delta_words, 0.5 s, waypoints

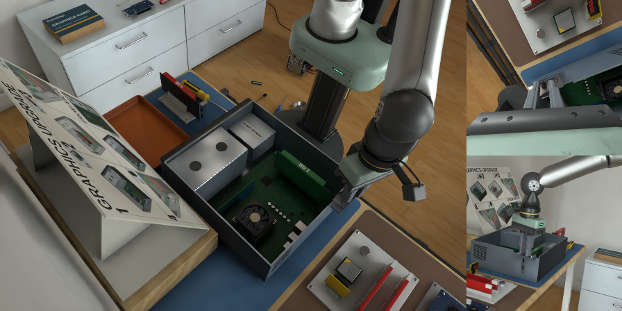R 265 587 342, 0 100 0, -90 0 -43, 16. Camera 693, 4 81 59, 100 -5 0

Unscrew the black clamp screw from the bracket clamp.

R right 0 ccw 7 close 16
